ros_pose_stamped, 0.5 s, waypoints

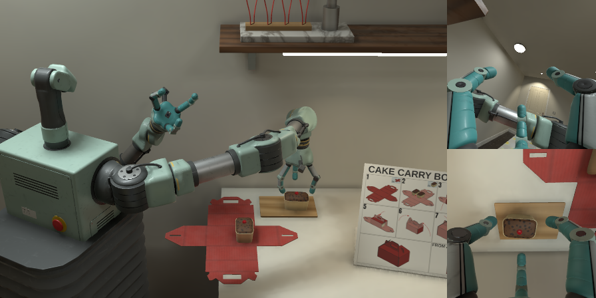R 606 -450 104, 0 0 -100, 5 100 0, 92, tips 0 -54 147, 47 27 147, -47 27 147. L 334 -178 448, -33 -66 68, -30 76 59, 94, tips 0 55 147, 48 -27 146, -48 -27 147. Base. Camera -895 -987 1102, 77 42 -48, 47 -88 0
right_pose: {position: {x: 0.6058, y: -0.4495, z: 0.1042}, orientation: {x: -0.025, y: -1.000, z: -0.002, w: 0.001}}
right_gripper: {position: 0.0921}
right_thumb: {thumb_x: 0.0000, thumb_y: -0.0543, thumb_z: 0.1469}
right_index: {index_x: 0.0467, index_y: 0.0269, index_z: 0.1469}
right_middle: {middle_x: -0.0467, middle_y: 0.0269, middle_z: 0.1471}
left_pose: {position: {x: 0.3336, y: -0.1777, z: 0.4476}, orientation: {x: 0.340, y: -0.212, z: 0.083, w: 0.913}}
left_gripper: {position: 0.0943}
left_thumb: {thumb_x: 0.0000, thumb_y: 0.0551, thumb_z: 0.1465}
left_index: {index_x: 0.0477, index_y: -0.0273, index_z: 0.1464}
left_middle: {middle_x: -0.0480, middle_y: -0.0274, middle_z: 0.1466}
base: {forward: 0.0000, left: 0.0000, turn_left: 0.000}

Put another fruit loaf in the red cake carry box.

right_pose: {position: {x: 0.6144, y: -0.4525, z: 0.1036}, orientation: {x: -0.054, y: -0.999, z: 0.001, w: 0.000}}
right_gripper: {position: 0.0927}
right_thumb: {thumb_x: 0.0000, thumb_y: -0.0545, thumb_z: 0.1469}
right_index: {index_x: 0.0468, index_y: 0.0277, index_z: 0.1469}
right_middle: {middle_x: -0.0470, middle_y: 0.0270, middle_z: 0.1471}
left_pose: {position: {x: 0.3332, y: -0.1777, z: 0.4482}, orientation: {x: 0.340, y: -0.212, z: 0.083, w: 0.912}}
left_gripper: {position: 0.0946}
left_thumb: {thumb_x: 0.0000, thumb_y: 0.0559, thumb_z: 0.1460}
left_index: {index_x: 0.0479, index_y: -0.0274, index_z: 0.1464}
left_middle: {middle_x: -0.0480, middle_y: -0.0274, middle_z: 0.1464}
